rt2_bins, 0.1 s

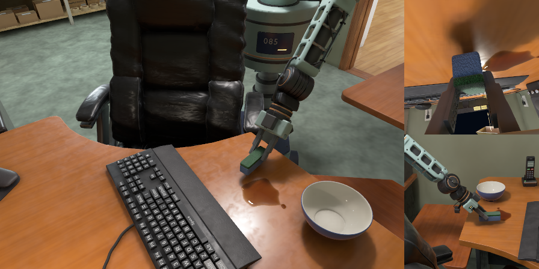R 769 -48 36, 56 -38 -73, 56 83 0, 28. Camera 1402 -78 624, -77 -14 -63, -16 99 -3

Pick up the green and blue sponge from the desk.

0 135 126 127 128 128 140 196
